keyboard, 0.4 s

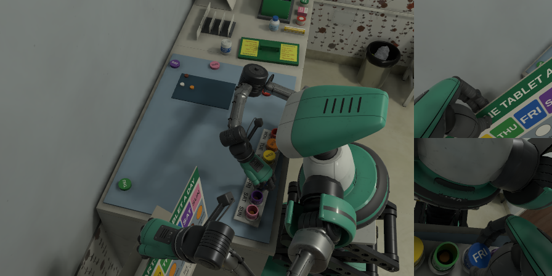R 209 1109 672, 12 99 11, 73 -1 -68, 37, tips 15 19 124, 24 70 125, 6 71 125, -10 43 56, -22 42 51. L -83 808 324, -12 99 6, 89 14 -43, 0, tips 15 -39 124, 23 -54 125, 5 -52 125, -10 -43 56, -22 -42 51. Base. Camera 1172, 2 79 61, 100 -2 0

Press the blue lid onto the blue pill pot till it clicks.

R> d1 r1 z6 thumb 0 -10 1 index 1 6 1 middle 0 6 1
